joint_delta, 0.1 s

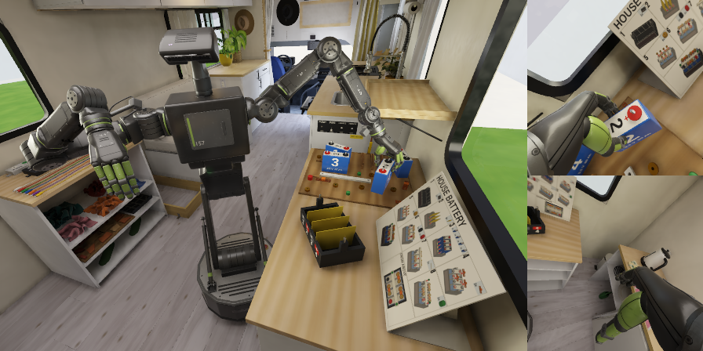R joints 86 63 -46 129 -91 95 -140, 381 -210 382, 0 -1 -100, 92 39 0, 96, tips 15 -12 123, 21 106 124, 4 106 125, -13 107 122, -28 104 102. L joints 14 128 -76 102 13 0 123, 217 686 168, 0 1 -100, -73 -68 0, 42, tips 15 -19 124, 24 -76 125, 7 -76 126, -10 -43 56, -22 -42 51. Torso joints 455. Base. Camera 958 65 726, -82 12 -56, 19 98 -7

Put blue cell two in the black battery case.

R499503501501500498498500 L515530512503472567465485t503463487i498521495m499520493r500501500l501501501 B500500500
